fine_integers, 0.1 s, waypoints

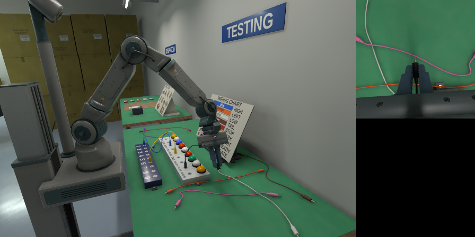R 529 -244 120, 1 -39 -92, -100 5 -3, 10. Base. Camera 196 -852 514, 28 92 -28, 95 -30 -6
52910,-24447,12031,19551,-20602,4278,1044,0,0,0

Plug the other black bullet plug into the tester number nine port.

48918,-21839,16440,20816,-22105,2074,0,-1,0,-1
